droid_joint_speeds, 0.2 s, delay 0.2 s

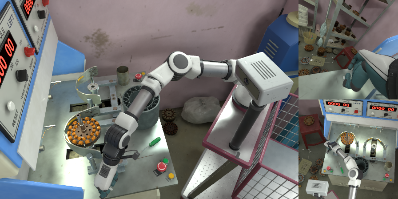R joints -36 74 63 64 -59 38 -5, 583 651 26, 0 -1 -100, -9 100 0, 5, tips 18 32 105, 18 61 106, 6 43 73, -10 40 66. Camera 283 829 877, 38 -57 -73, -83 -56 0

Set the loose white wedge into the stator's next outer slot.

[0.01, 0.01, -0.01, 0.01, 0.00, -0.02, -0.01, 0.92, 0.000, 0.000, 0.000, 0.000, 0.010, 0.002, 0.000, 0.000, 0.000, 0.000, 0.000, 0.000]
